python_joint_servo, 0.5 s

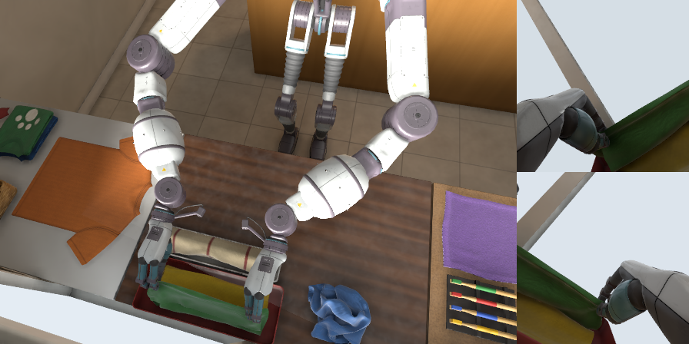R joints 92 36 -80 67 -21 -30 101, 1064 -257 875, 69 1 -72, 72 0 69, 0, tips 22 53 153, 29 71 154, 5 66 155. L joints 94 19 -82 63 -18 -44 95, 1070 32 881, 69 0 -72, -72 0 -69, 0, tips 20 -47 154, 25 -67 156, 6 -65 156. Torso joints 435. Base. Camera 1101 118 1812, -42 -17 -89, -26 96 -7
right.servo_j([1.606, 0.636, -1.404, 1.165, -0.373, -0.521, 1.760])
right.gripper.move(0.000)
right.move_thumb(0.022, 0.053, 0.153)
right.move_index(0.029, 0.071, 0.154)
right.move_middle(0.005, 0.066, 0.155)
left.servo_j([1.635, 0.325, -1.434, 1.093, -0.308, -0.762, 1.665])
left.gripper.move(0.000)
left.move_thumb(0.020, -0.047, 0.154)
left.move_index(0.025, -0.067, 0.156)
left.move_middle(0.006, -0.065, 0.156)
torso.move(0.435)
base.move(0.000, 0.000, 0.000)

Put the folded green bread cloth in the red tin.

right.servo_j([1.684, 0.658, -1.521, 1.195, -0.122, -0.536, 1.638])
right.move_thumb(0.024, 0.080, 0.141)
right.move_index(0.029, 0.055, 0.147)
right.move_middle(0.006, 0.055, 0.149)
left.servo_j([1.651, 0.344, -1.448, 1.131, -0.129, -0.784, 1.545])
left.move_thumb(0.025, -0.081, 0.140)
left.move_index(0.029, -0.043, 0.146)
left.move_middle(0.007, -0.053, 0.149)
